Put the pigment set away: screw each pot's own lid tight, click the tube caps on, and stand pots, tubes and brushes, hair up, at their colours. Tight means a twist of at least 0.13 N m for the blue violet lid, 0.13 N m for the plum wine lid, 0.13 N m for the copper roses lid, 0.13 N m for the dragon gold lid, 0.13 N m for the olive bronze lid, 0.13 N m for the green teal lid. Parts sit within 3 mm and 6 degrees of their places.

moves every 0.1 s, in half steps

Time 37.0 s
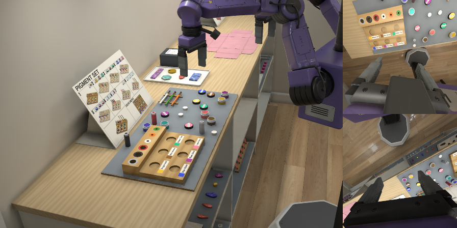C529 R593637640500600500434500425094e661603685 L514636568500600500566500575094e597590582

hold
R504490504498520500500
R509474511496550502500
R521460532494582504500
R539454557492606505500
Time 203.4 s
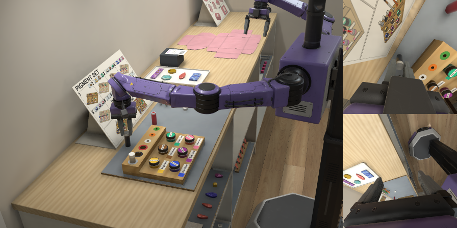C529 R602664735478592467584500446094e685650730 L446704577499600501600501499022e523653545

hold
hold
L496512496
L496496496
L497476494
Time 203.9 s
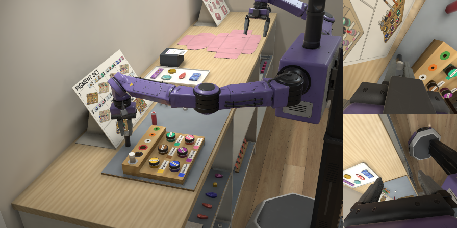C529 R602664735479592467584500446094e685650730 L446704577500600501600500499022e523653545

L501456490
L511432477e503480478
L521420460
L527424439
L533440421
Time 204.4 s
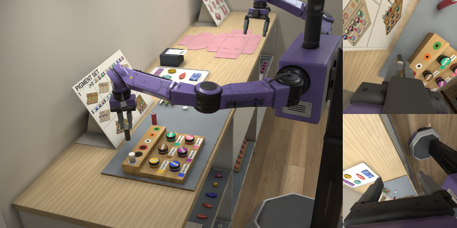C529 R601664735479592467584500446094e685650730 L447694573500600500600500499022e525649539

L539458408
L544474402
L546488399
L546500403
L538508420
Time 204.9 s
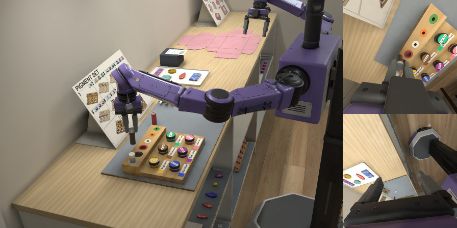C529 R601664735479592467584500446094e685650730 L456687553500600500600500499022e532648521

L529514441
L516512466
hold
hold
hold
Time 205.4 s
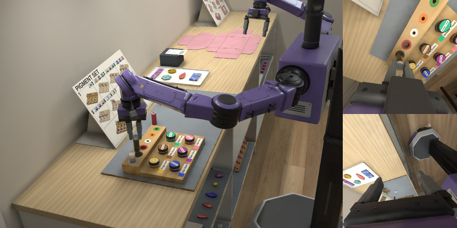C529 R601664735479592467584500446094e685650730 L459689545501600500600499499022e536649515

hold
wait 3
L502518498502500498500
L502534498506500499500
L502538498
L500530498
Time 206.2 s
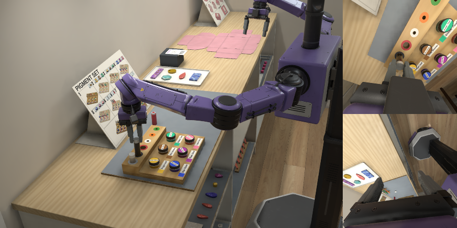C529 R601664735479592467584500446094e685650730 L459692545501600502600499499022e536650514

L500518500
hold
hold
hold
hold
L500514498e496512500
